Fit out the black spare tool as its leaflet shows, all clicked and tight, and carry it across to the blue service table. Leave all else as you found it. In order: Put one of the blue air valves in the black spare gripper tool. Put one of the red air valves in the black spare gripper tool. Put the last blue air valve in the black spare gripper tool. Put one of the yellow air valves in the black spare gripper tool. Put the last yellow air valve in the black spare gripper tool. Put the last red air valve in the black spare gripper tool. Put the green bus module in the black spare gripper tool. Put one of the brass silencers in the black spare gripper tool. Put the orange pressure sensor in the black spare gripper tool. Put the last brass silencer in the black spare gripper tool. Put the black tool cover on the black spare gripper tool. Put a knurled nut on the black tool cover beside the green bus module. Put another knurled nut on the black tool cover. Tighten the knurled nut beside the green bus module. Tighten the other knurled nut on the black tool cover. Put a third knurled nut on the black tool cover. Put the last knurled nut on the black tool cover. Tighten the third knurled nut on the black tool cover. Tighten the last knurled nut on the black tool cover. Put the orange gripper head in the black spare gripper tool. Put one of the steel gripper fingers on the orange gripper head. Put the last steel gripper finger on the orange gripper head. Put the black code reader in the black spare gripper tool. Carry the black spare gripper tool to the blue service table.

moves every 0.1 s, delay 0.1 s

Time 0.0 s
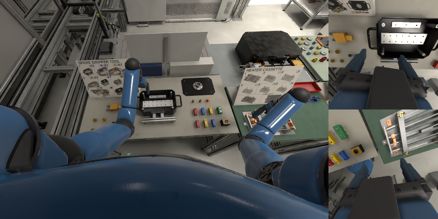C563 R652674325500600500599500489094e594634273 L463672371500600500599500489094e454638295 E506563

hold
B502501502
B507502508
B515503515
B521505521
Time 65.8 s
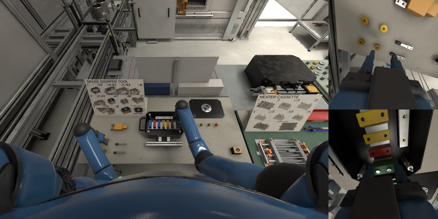C559 R528709349500600500500500600055e548646272 L402700309500600500599500517048e448651244 E500558

R500506500
R500506500
R500507500
R500510500
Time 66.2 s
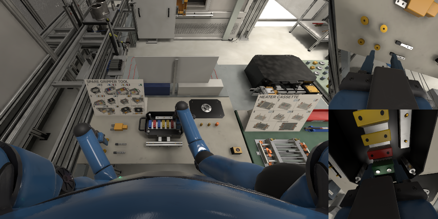C559 R528711349500600500500500600055e548646272 L402700309500600500599500517048e448651244 E500558

R500513500
R500515500
R500516500
hold
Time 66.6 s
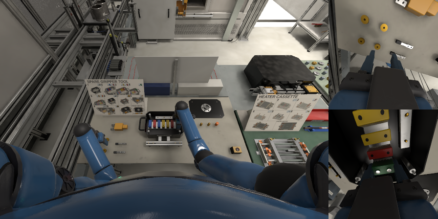C558 R528712351500600500500500600055e548646275 L402700310500600500599500517048e448651246 E500558

hold
R500511500500500500513
R500506499
R500505499
hold
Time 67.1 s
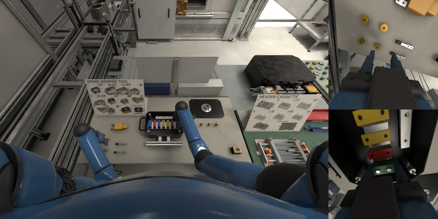C559 R528712349500600500500500600068e548646272 L402700309500600500599500517048e448651244 E500558

hold
hold
hold
hold
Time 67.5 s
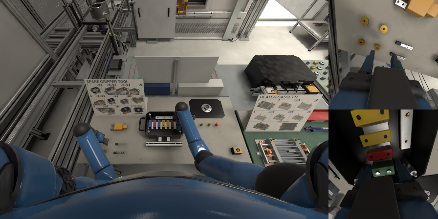C559 R528713349500600500500500600068e548646272 L402699309500600500599500517048e448651244 E500558

R501489501500501500500
R503476502500503500472
R510467502500511500500
R521466501500520500500
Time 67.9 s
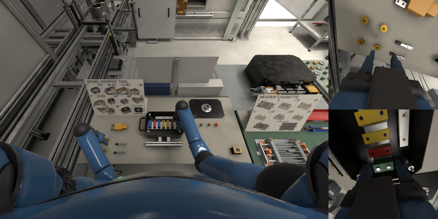C559 R528707349500600500502500600068e548646271 L402700309500600500599500517048e448651244 E500558

R536477502500534500500
R548491503499546500500
R553499504499551500500
R554502505499551499500
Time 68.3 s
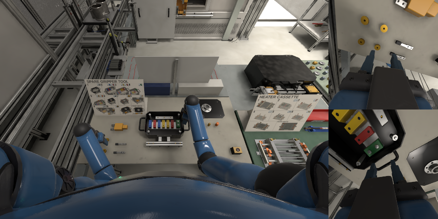C559 R543697350499600500549500587040e552647271 L402700309500600500599500517048e448651245 E500558

R552506505500549499500
R548510504500546499500
R539516502500538500500
R530521502500529500500
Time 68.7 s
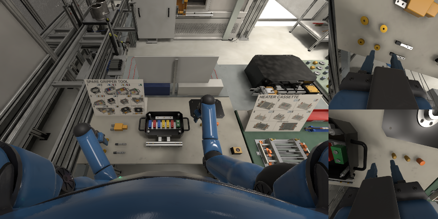C559 R566700352500600500596500530040e558646272 L402700309500600500599500517048e448651244 E500558

R518523501500518499500
R508520501501508499500
R502511500
R500503500
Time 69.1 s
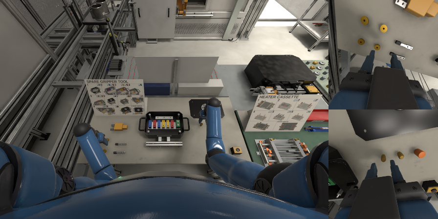C559 R575710352500600500600500500040e561646274 L402700309500600500599500517048e448651244 E500558

R500500500500500500500
hold
R500501500
R500510500
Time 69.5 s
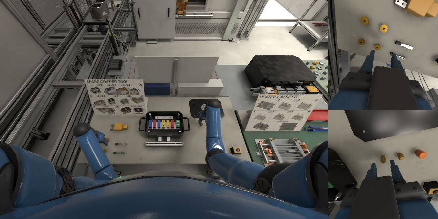C559 R575710353500600500600500499040e561646274 L402700309500600500599500517048e448651244 E500558

R499520500
R499523500
R500521500
R500513499
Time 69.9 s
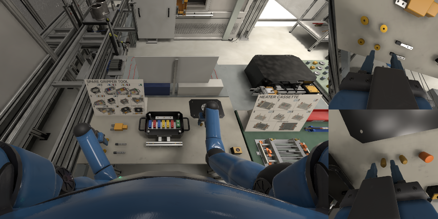C559 R575718353500600500600500499040e561645275 L402700309500600500599500517048e448651244 E500558

hold
hold
R500499500500500500467
hold
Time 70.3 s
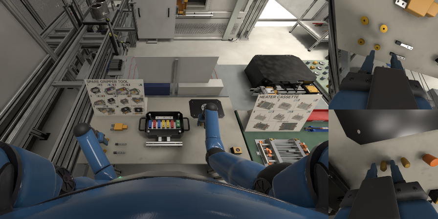C559 R575721352500600500600500499040e561645275 L402700309500600500599500517048e448651244 E500558

hold
R500500500
hold
hold
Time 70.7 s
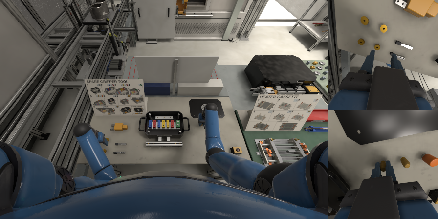C559 R575721353500600500600500499016e561645276 L402700309500600500599500517048e448651244 E500558

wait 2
R499489500
R496477500
R489468502
R480464503
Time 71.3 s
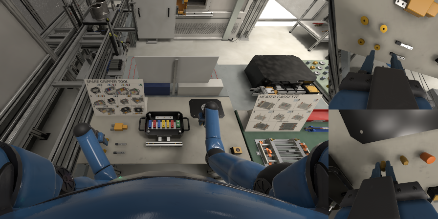C559 R574716353500600500600500499016e560646274 L402700309500600500599500517048e448651244 E500558

R468465505
R457470507
R449477508
R445484508
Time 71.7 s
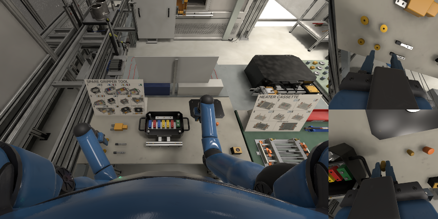C559 R561701355500600500600500499016e557646275 L402700309500600500599500517048e448651244 E500558

R443491509
R443495509500500500500
R443498509
R443500509
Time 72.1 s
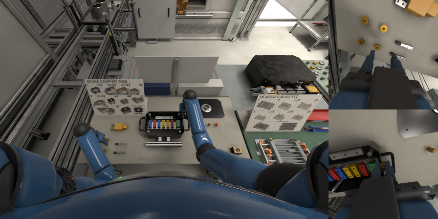C559 R536696359501600500600499499016e549643280 L402700309500600500599500517048e448651244 E500558

R443502509
R444504509
R447506508
R452509507
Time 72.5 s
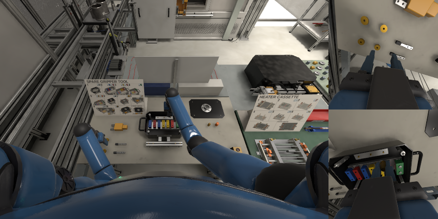C559 R511697363501600500600499499016e539638288 L402700309500600500599500517048e448651244 E500558

R460512506
R469514505
R481516503
R490516501
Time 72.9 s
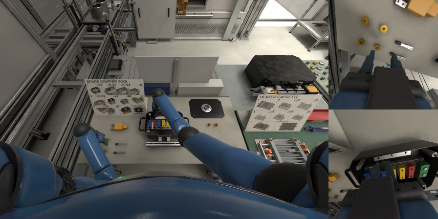C559 R492704366501600500600499499016e527628297 L402700309500600500599500517048e448651244 E500558

R496509501
R499502500
hold
hold
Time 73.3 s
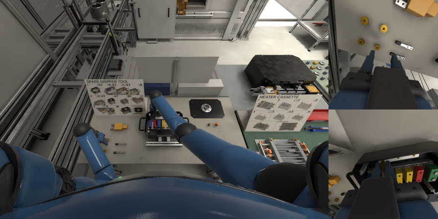C559 R490707366500600500600500499016e526627298 L402700309500600500599500517048e448651244 E500558

R501504500
R501509500
R500508500
R500507500
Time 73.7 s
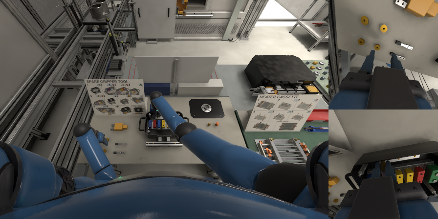C559 R490709366500600500600500499016e526626299 L402700309500600500599500517048e448651244 E500558

R500507500
R500506500
R500506500
R500510500
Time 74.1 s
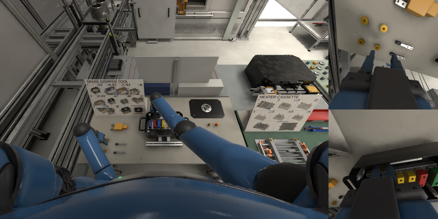C559 R490712366500600500600500499016e525624301 L402700309500600500599500517048e448651245 E500558

R500513500
R500515500
R501516500
hold
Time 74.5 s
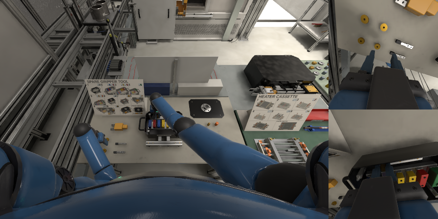C558 R489712368500600500600500499017e523622305 L402699310500600500599500517048e447651246 E500558

hold
hold
hold
R500509500500500500518
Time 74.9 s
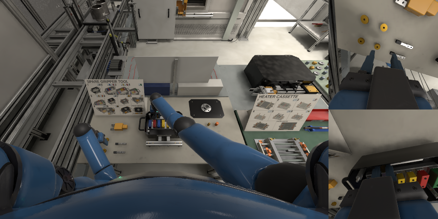C558 R489713368500600500600500499016e523622305 L402699310500600500599500517048e447651246 E500558

R500505500
R500504499
hold
hold
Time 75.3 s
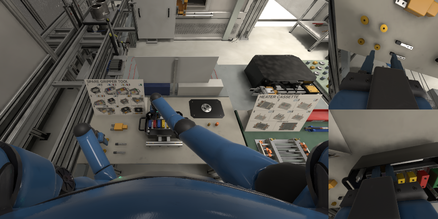C559 R490713366500600500600500499028e524624301 L402700309500600500599500517048e448651244 E500558

hold
hold
hold
hold
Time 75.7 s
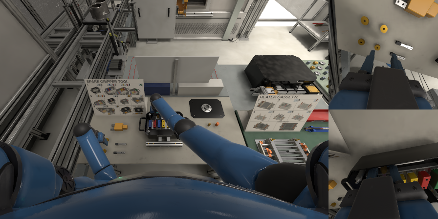C559 R490714366500600500600500499034e525624301 L402699309500600500599500517048e448651244 E500558

hold
hold
R501489500
R503476500500500500510
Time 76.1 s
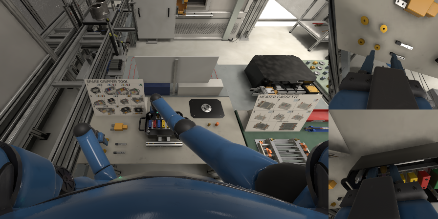C559 R490714366500600500600500499034e524624301 L402700309500600500599500517048e448651244 E500558

R510467499
R520464497
R537473495
R551485494
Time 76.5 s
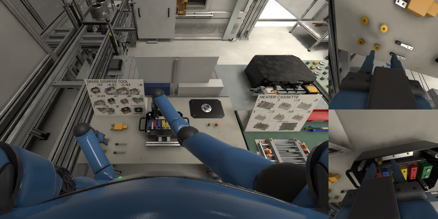C559 R494701366500600501600500499044e530631295 L402700309500600500599500517048e448651244 E500558

R558494494
R561498494
R561500493
R560501493
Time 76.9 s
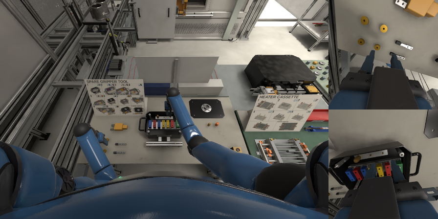C559 R518697363500600500600500499044e542639286 L402700309500600500599500517048e448651244 E500558

R559500493
R559500493
R560500493
R560500493
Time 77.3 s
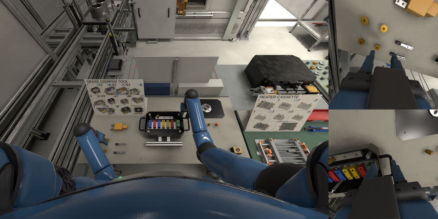C559 R548697359500600500600500499044e554644279 L402700309500600500599500517048e448651244 E500558

R559501493
R559502493
R559503493
R558505494
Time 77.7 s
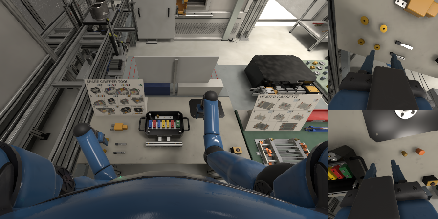C559 R574697356500600500600500499044e562645277 L402700309500600500599500517048e448651244 E500558

R555508494
R550511494
R541515496
R531517497
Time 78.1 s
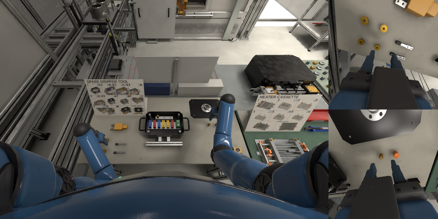C559 R595701353500600500600500499044e568643278 L402700309500600500599500517048e448651244 E500558

R520518497
R510517499
R503511500
R501503500500500500500
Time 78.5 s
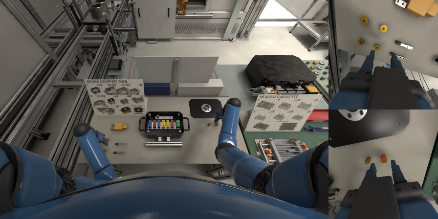C559 R605709352500600500600500499044e572642280 L402700309500600500599500517048e448651244 E500558

hold
hold
R499511499
R499522499
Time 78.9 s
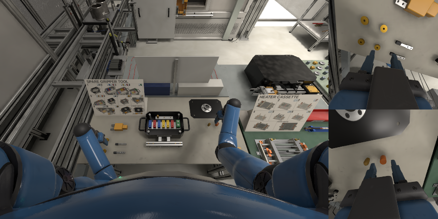C559 R605710352500600500600500499044e572642280 L402700309500600500599500517048e448651244 E500558

R500525500
R500521501
R500512500
hold
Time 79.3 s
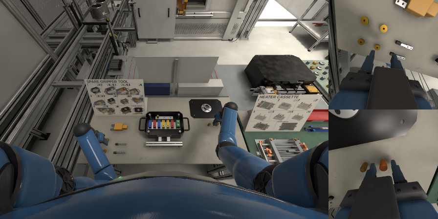C559 R605720352500600500600500499044e573641282 L402700309500600500599500517048e448651244 E500558

R500500499
R499500499500500500465
R500500500
hold
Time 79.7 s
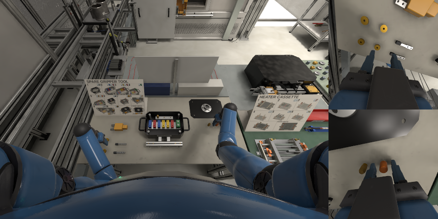C559 R605721352500600500600500499044e573641282 L402700309500600500599500517048e448651244 E500558

hold
hold
hold
hold
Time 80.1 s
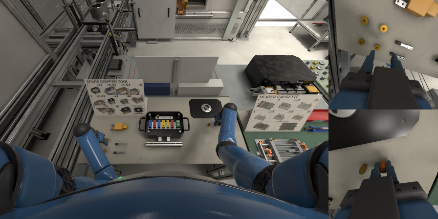C559 R605721352500600500600500499020e573641282 L402700309500600500599500517048e448651244 E500558

hold
R498488500
R496475500
R489464501
R480459503
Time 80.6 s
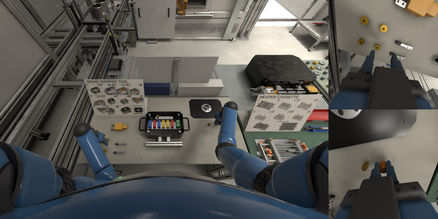C559 R604715352500600500600500499020e572642280 L402700309500600500599500517048e448651244 E500558

R466460504
R454464506
R446473507
R442482508
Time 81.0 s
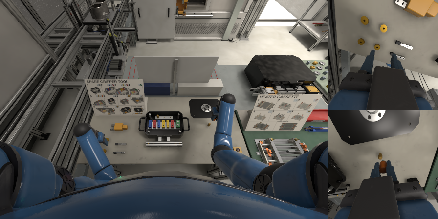C559 R590698354500600500600500499020e566644278 L402700309500600500599500517048e448651244 E500558

R440490508
R439495507
R438497507
R438499508
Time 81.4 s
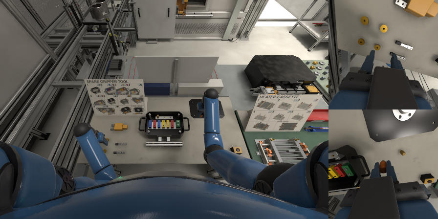C559 R564693358501600500600499499020e558644279 L402700309500600500599500517048e448651244 E500558

R438500508
R439501508
R439503508
R439506508
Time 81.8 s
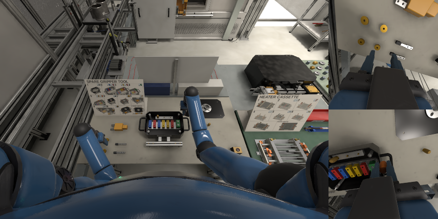C559 R537693361501600500600499499020e549642283 L402700309500600500599500517048e448651244 E500558

R443510507
R448513507
R458517506
R469520504
